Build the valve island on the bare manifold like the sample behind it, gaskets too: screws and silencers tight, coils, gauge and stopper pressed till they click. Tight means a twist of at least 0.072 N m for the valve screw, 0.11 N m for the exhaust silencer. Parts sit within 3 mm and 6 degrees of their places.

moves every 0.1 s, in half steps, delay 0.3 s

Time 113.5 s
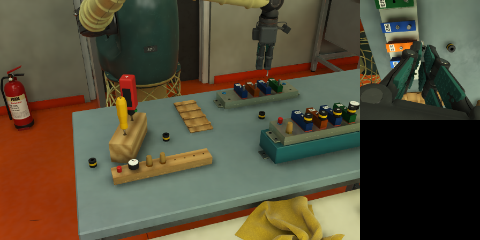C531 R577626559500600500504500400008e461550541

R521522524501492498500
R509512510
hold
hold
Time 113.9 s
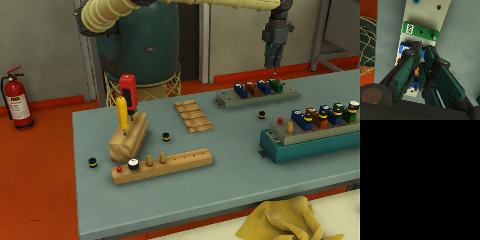C531 R586632571500600500527500404008e471555545

hold
R501512498
R502526496
R501538498e505512498
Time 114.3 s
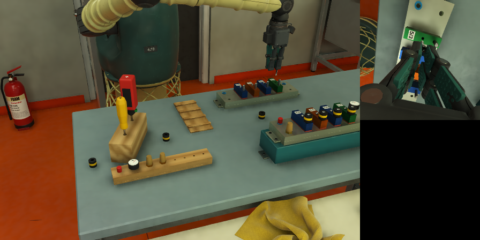C531 R587633571500600500527500404008e471555545

R500540500e505512498
R499532502e503512497
R500524500
R498522499
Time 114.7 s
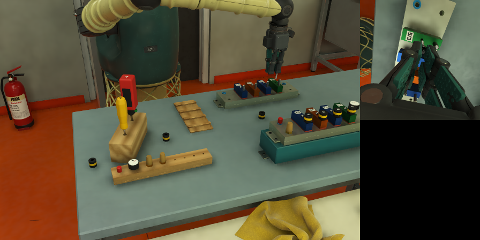C531 R587639571500600500527500404008e472558544

R499522502
R499518502
R499516502
R500510500
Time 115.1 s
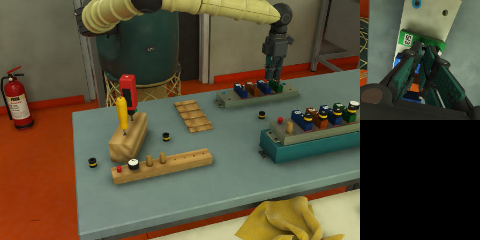C531 R587645571500600500527500404008e473560543

R500506500
hold
hold
R501504498500500500510
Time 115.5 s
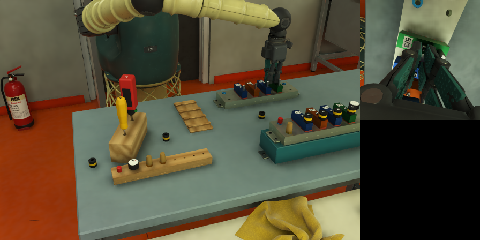C531 R587648571500600500527500404008e473561543

R501504498500500500507
hold
hold
R500492500
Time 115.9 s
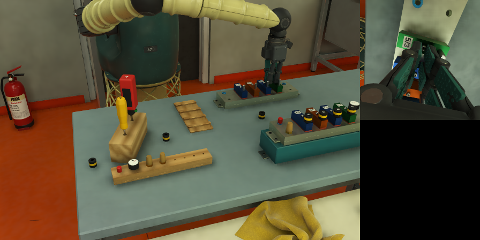C531 R587648571500600500527500404017e473561543

R500474500
R498446499
R496420498
R479414489
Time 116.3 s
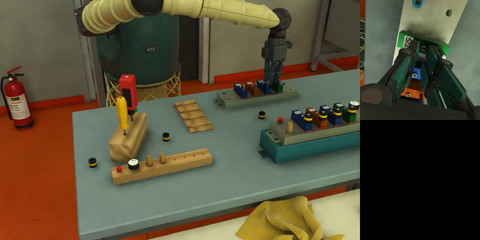C531 R587646571500600500527500404015e473560543

R450424473500502500500
R424440458500504500540
R411454453500506500540
R408464451501508503540
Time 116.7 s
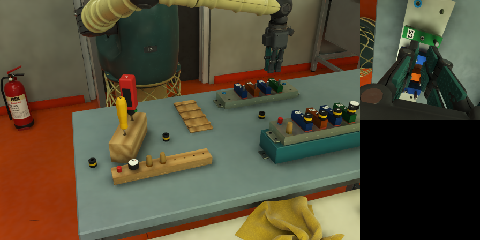C531 R584631570500600500527500404015e465552542

R408470449501508503529
R406472449501508503500
R405472448500510500500
R406474451500510500500
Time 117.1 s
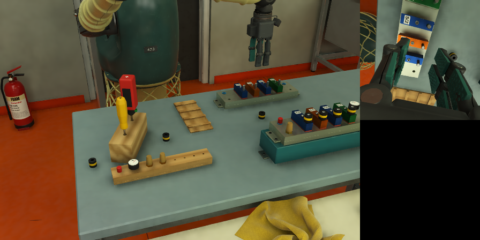C531 R565621559500600500522500402060e445546536

R406474449501510503500
R406474449501510503500
R406474449501510503500
R406476451501510503500
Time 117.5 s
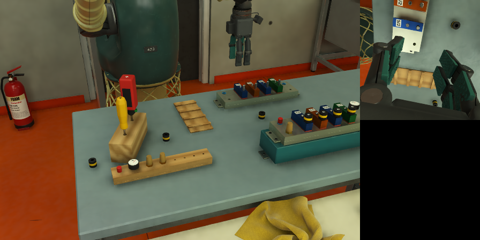C531 R545615548501600500515499401060e423542531

R406474449499510502500
R408474449500510500500
R406474449500510500500
R406476449501510503500
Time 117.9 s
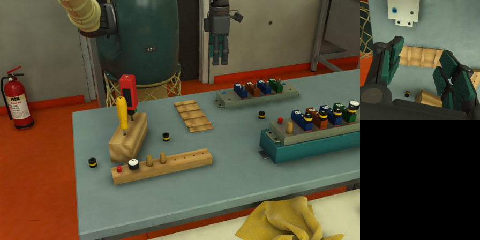C531 R525610537500600500508500400060e402541530

R406476449501510503500
R406476449499510502500
R406476451499510502500
R406476451499510502500
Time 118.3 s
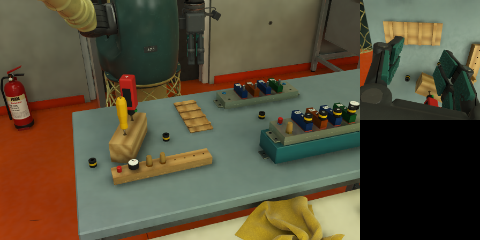C531 R505604526501600500501500400060e381541532

R406478449499508502500
R406484449499508502500
R406488449499508502500
R414494452500506500500e433526516
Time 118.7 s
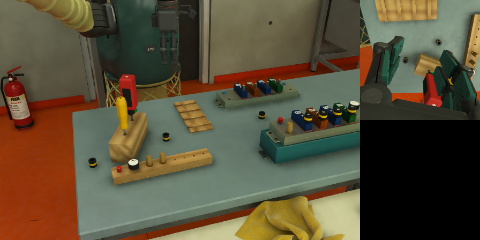C531 R485599515501600500493500400060e363543536

R426502459502504501500
R446508469501504503500
R463510479
R480506490
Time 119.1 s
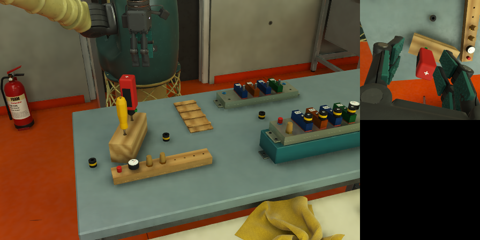C531 R465597505501600500489500401060e348548540

hold
R498500499
hold
R502500501
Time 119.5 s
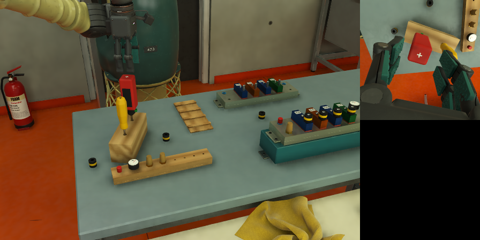C531 R458599501500600500487500401060e344550541

hold
hold
R504500502
hold
hold
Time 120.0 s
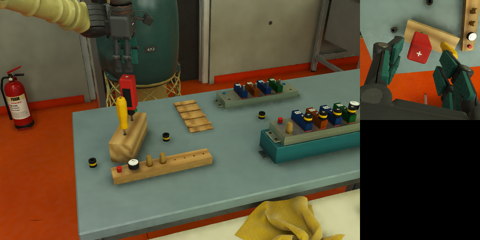C531 R458599501500600500487500401060e344550541

hold
R499516502500504500500
R497536501500506500500
R497558501
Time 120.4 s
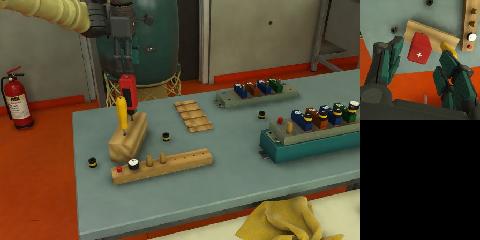C531 R458599501500600500487500401060e345549541

R499570502
R501574503
R502570501e495532487
R500562500
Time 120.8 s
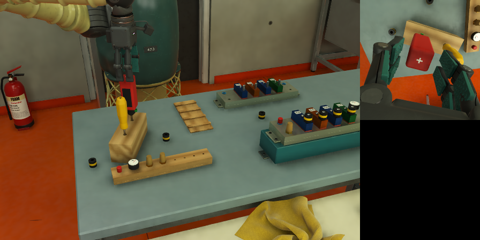C531 R458610501500600500485500401060e343553539

R500550500
R499534502
R501522503
R502512501
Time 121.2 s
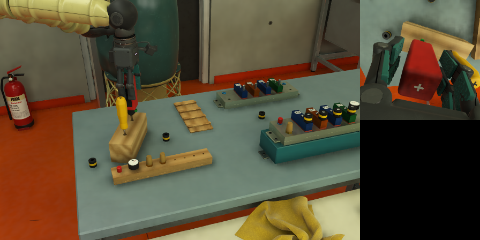C531 R458624501500600500485500401060e343559537

R500508500
R500504500
hold
R502498501500502500460
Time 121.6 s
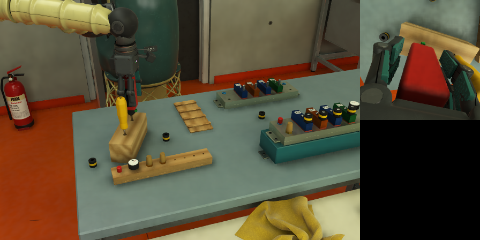C531 R458627501500600500485500401060e343560536

R502500501500502500460
R500500500500500500460
R500500500500500500490
R500502500500500500490
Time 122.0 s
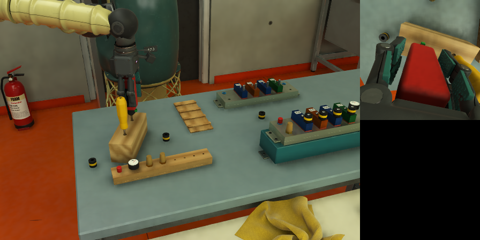C531 R458627501500600500484500401042e343560536

R500502500500500500490
hold
hold
hold
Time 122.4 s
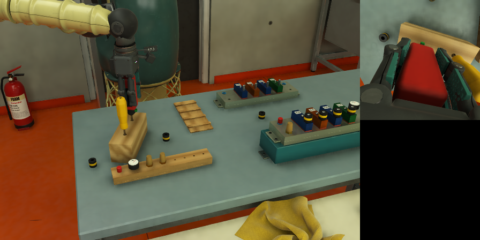C531 R458627501500600500484500401042e343560537

R502502501
hold
hold
hold
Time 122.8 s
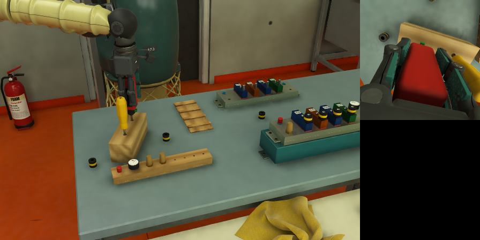C531 R458627501500600500484500401042e343560537

hold
hold
hold
hold
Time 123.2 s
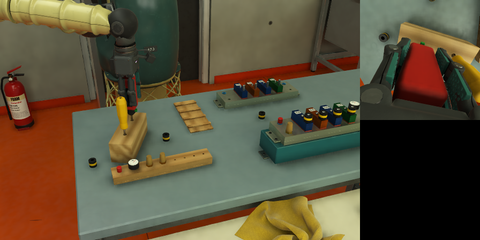C531 R458627501500600500484500401042e343560536

hold
hold
hold
hold
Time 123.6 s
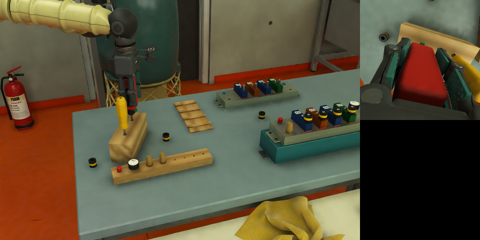C531 R458627501500600500484500401042e343560536

hold
R500482500
R500460500
R502428501
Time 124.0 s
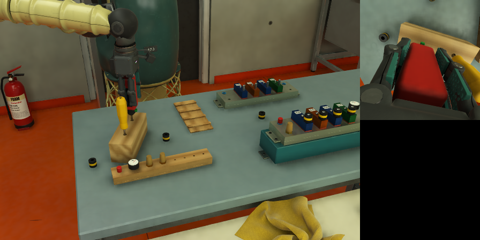C531 R458627501500600500484500401042e343560536

R503406503
R505394504e507462514
R514396508497496501500e515462511
R543420526500484500500e537464500
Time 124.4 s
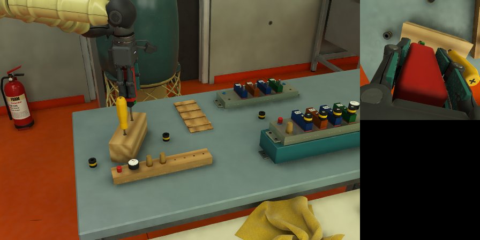C531 R458614501500600501484501401042e343555539

R574450546500470500500e557468489
R591476557499458502500e569476479
R595486558500452500500
R594494560501446498500
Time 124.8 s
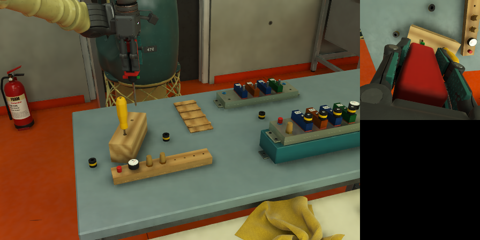C531 R466597506500600500495500400042e350547539

R592498560501442498500
R592498560500440500500
R595496558500438500500
R595498558500436500500
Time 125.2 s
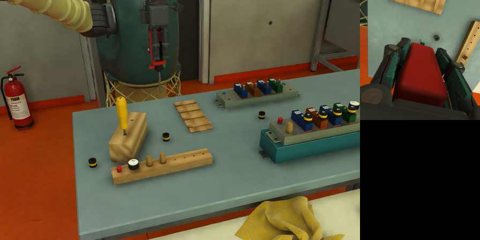C531 R486596519500600500534500406042e366544534

R592498560501436498500e589510478
R592498560501436498500
R593498558501434498500
R594500560500436500500
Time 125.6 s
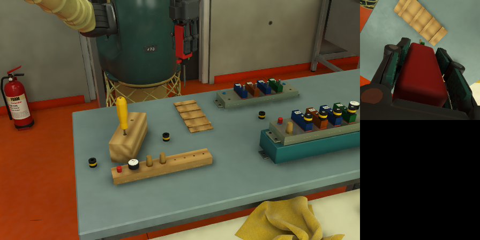C531 R506596532499600500573500432042e386544529

R594500560500438500500
R592504560501442498500
R591508557501444498500
R589514556499448497500
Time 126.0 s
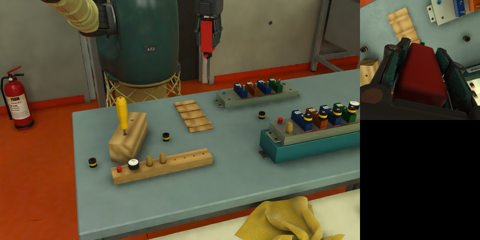C531 R526596544499600500597501474042e407546527

R586522555498454499500
R572528547500464500500
R557532536501472498500
R538528522501484498500
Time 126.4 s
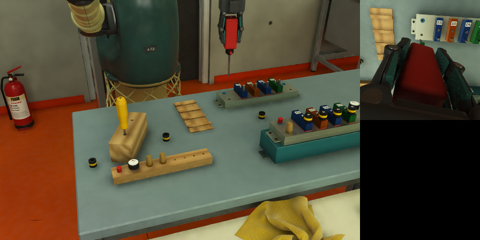C531 R546599557499600500599501513042e429549529

R523520514499494497500
R510510506
R501502503500500500500
hold
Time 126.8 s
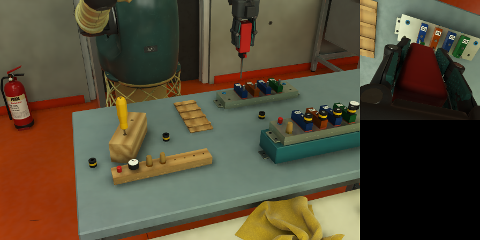C531 R555605562500600500596500527042e439553530

hold
hold
hold
R498498499
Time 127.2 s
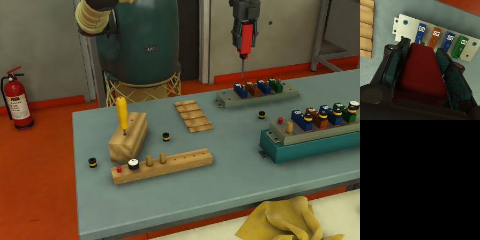C531 R555606563500600500596500527042e439553530

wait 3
R497508503
R494520504
R495522502
R497518501
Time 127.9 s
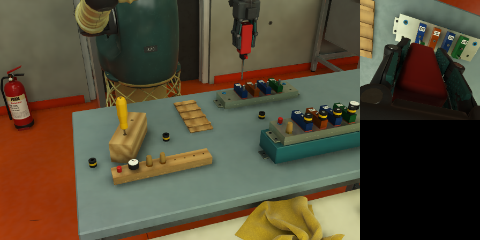C531 R555606563500600500596500527042e439554529

R499518502
R501518503
R500510500
hold
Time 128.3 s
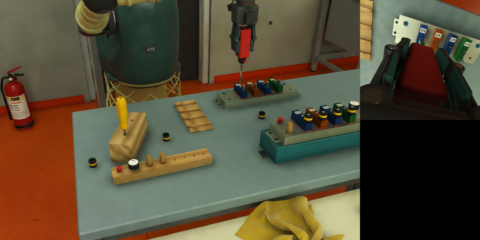C531 R554611563500600500596500527042e438556528

hold
hold
R499504502
R499506502
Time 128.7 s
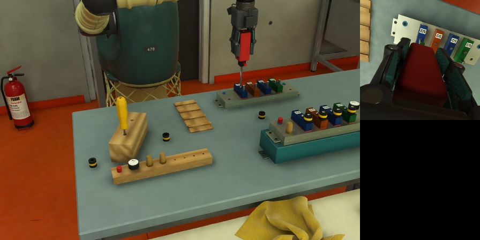C531 R554613563501600500596499527042e438556528

R500508500
hold
hold
hold
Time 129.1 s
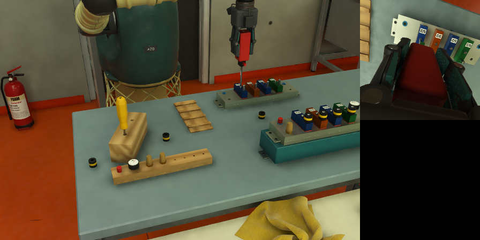C531 R554613563501600500596499527042e438556528

hold
hold
R500508500
hold
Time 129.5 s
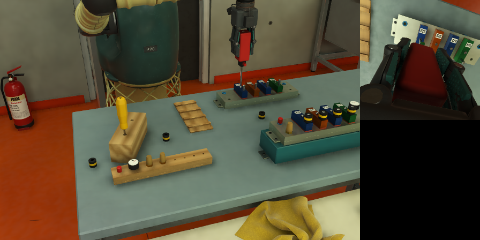C531 R554613563501600500596499527042e438556528

hold
R500508500
hold
R500510500
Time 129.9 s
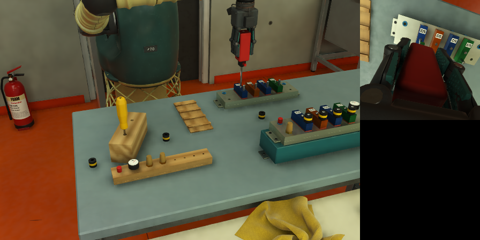C531 R554613563501600500596499527042e438557528

hold
hold
hold
hold
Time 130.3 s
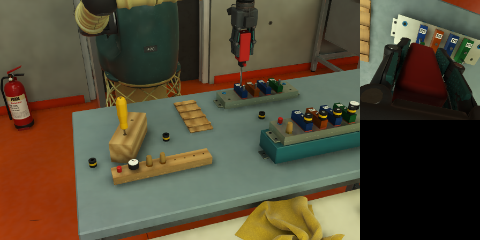C531 R554613563501600500596499527042e438557528

R500510500
hold
hold
R500510500
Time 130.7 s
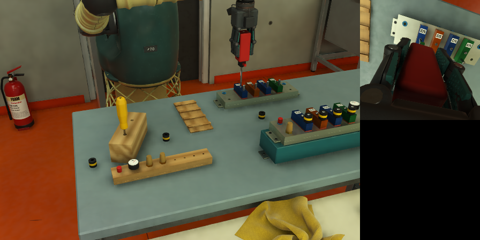C531 R554614563501600500596499527042e438557528

hold
hold
hold
hold
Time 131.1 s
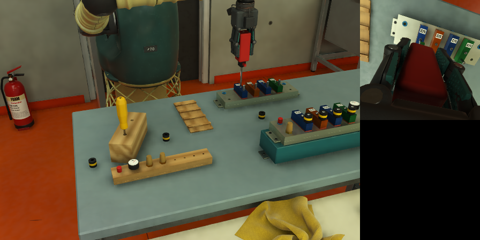C531 R554614563501600500596499527042e438557528

hold
hold
hold
hold
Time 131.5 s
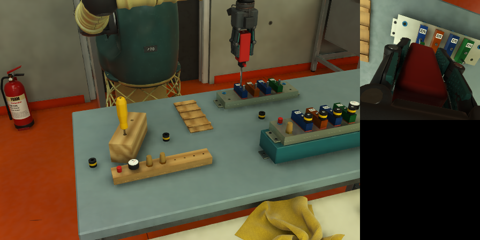C531 R554614563500600500596500527042e438557528

hold
hold
R500508500
hold
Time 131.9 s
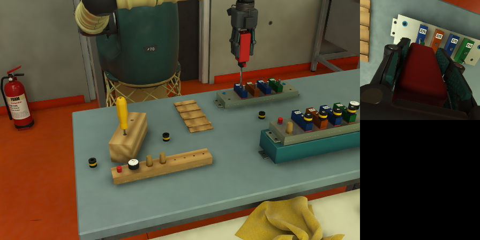C531 R554614563500600500596500527042e438557528

hold
hold
R501496498
R504482500
